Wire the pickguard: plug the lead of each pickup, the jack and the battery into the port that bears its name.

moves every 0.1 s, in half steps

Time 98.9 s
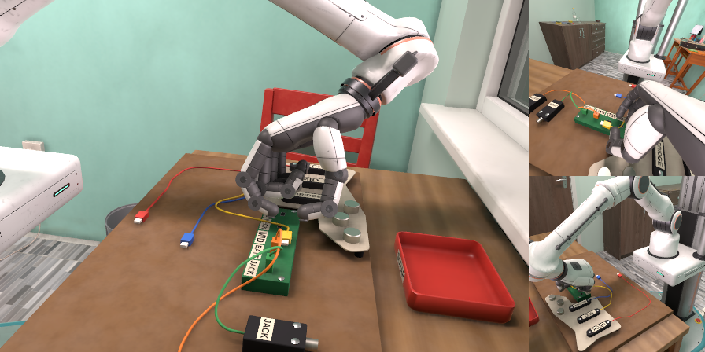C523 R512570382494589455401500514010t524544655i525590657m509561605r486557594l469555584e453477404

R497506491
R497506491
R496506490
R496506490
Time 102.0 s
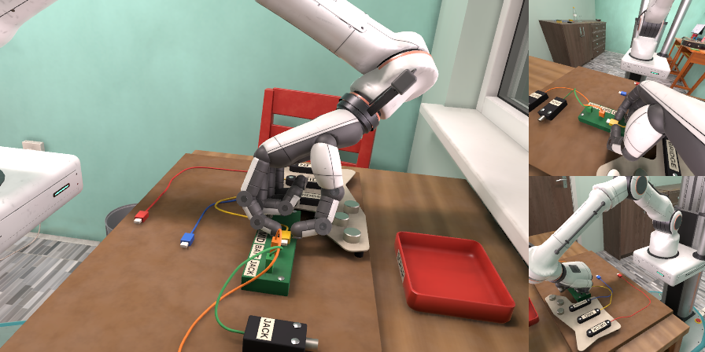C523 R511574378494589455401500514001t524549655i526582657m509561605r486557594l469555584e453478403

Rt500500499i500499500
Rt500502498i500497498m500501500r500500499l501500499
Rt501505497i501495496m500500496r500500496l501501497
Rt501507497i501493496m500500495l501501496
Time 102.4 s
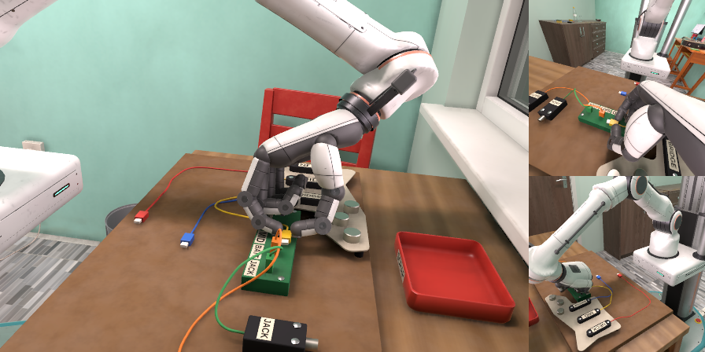C523 R511574378494589455401500514000t524550654i526580656m509562603r486557591l470556582e453478403

Rt501507497m500500495r500500496l501501496
Rt501508497i501493497m500500495r500500496l501501496
Rm500500496r500500496
Ri501492497m500500496r500501496l500501497
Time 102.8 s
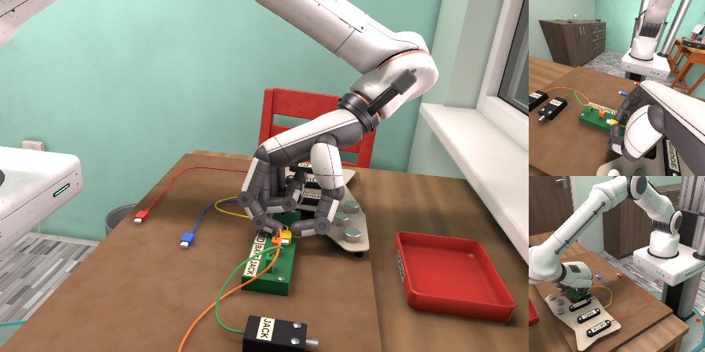C523 R511574378494589455401500514000t524550654i526580656m509562597r486557587l470557578e453478403

R499498499503500500500t501509496m500500496r500501496l500501497
R497492497509504497500m500500496r500501496l500501497
R497484497516508496500i502492496m500500496r499501496l500501497
R494482497523512495500m500501497l500501497
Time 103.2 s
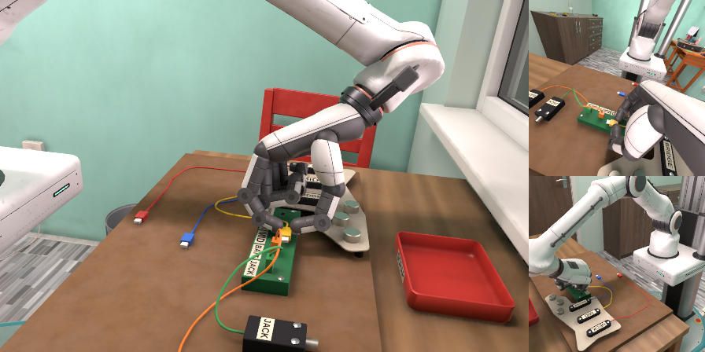C523 R511573378494593463402501517000t524550654i526580657m509562591r486558582l469558574e452477401

R494486497528516492500m500501497r499502498
R496488496530518490500
R496488496530518490500m500501499r500502499
R494488497528518489500
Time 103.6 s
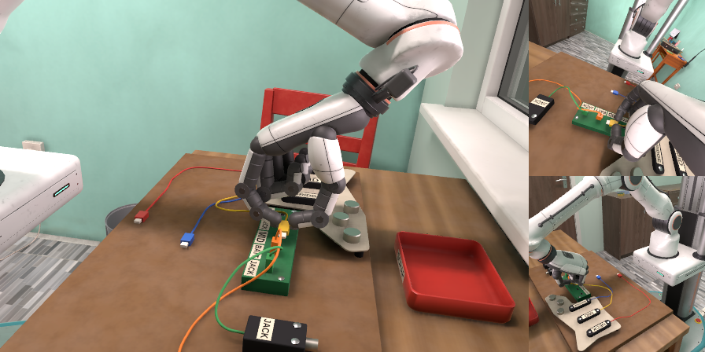C523 R511570378497598482404503529000t524550654i527580657m509563589r486560580l469559572e449472394

R492490497530520488500
R492490497528520486500
R492490497527518485500
R493490498527518485500
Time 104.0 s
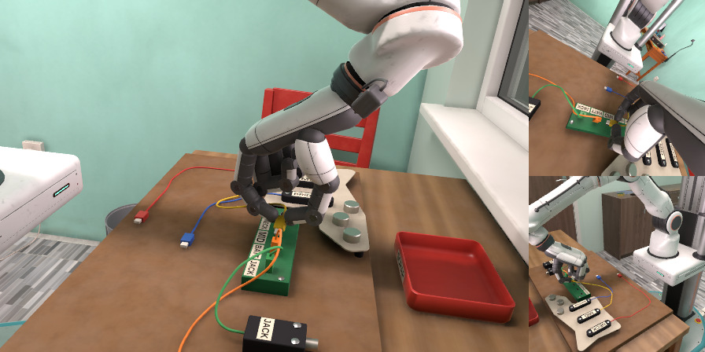C523 R510568379508600505411505545000t524550654i527580657m509563589r486560580l469559572e443466387

R492490497526520486500
R492492497524520485500
R490494498523520483500
R490494498524522482500
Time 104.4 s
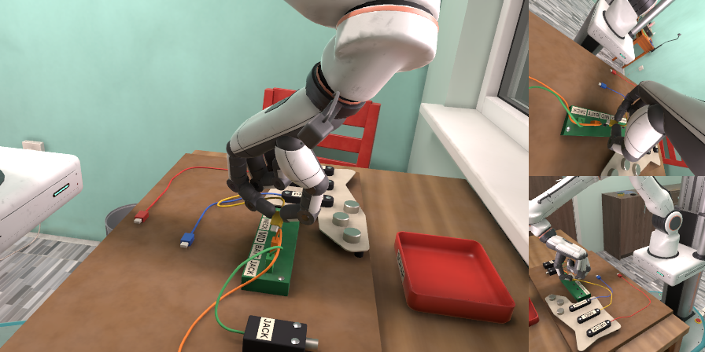C523 R510567379522595520420506559000t524550654i527580657m509563589r486560580l469559572e436461382

R490494498523522480500
R490494498521522482500
R492494500521522482500
R492496500519522482500
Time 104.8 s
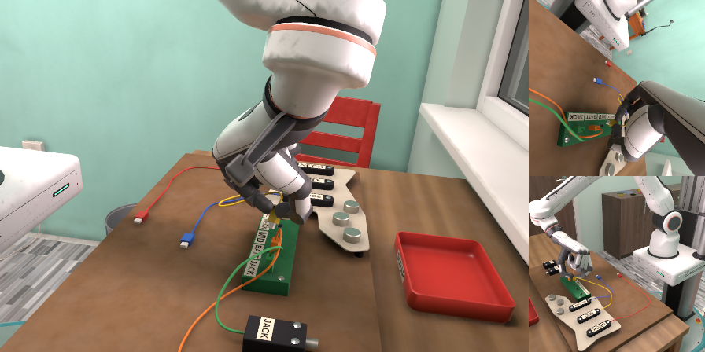C523 R509565379538588529430506571000t524550654i527580657m509564589r486560580l469559572e427456378

R492496500519522482500t503509497
R492496500517524480500
R492498500517524480500
R492498500516524479500
